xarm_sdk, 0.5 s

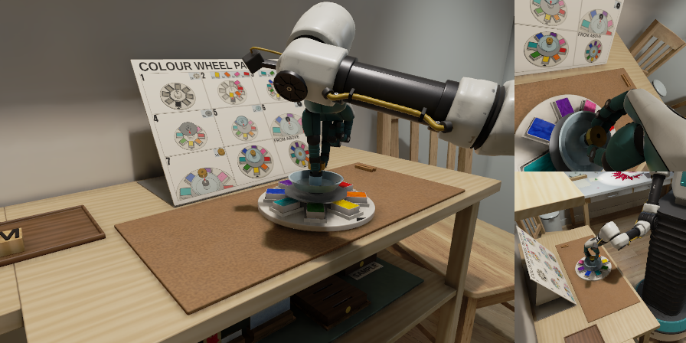R 494 -286 90, 1 0 -100, 14 -99 0, 22, tips 14 28 124, 23 65 125, 5 65 124, -10 42 56, -22 41 51. Base. Camera 317 296 256, 43 -86 -29, -89 -45 -1
arm.set_servo_cartesian([494.4, -285.9, 89.8, 180.0, -0.4, 8.1])
arm.set_gripper_position(198)
arm.move_thumb(13.7, 27.5, 124.1)
arm.move_index(23.4, 65.1, 125.2)
arm.move_middle(5.5, 64.7, 124.5)
arm.move_ring(-10.0, 42.1, 56.1)
arm.move_little(-21.8, 41.4, 51.1)
base.move(0.0, 0.0, 0.0)

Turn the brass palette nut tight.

arm.set_servo_cartesian([494.5, -286.4, 89.7, 180.0, 0.0, -18.2])
arm.set_gripper_position(70)
arm.move_thumb(16.0, 41.2, 120.0)
arm.move_index(22.4, 59.9, 123.9)
arm.move_middle(5.9, 59.8, 122.8)
arm.move_ring(-10.2, 42.3, 55.9)
arm.move_little(-21.3, 41.0, 51.3)
base.move(-0.1, 0.0, 0.0)
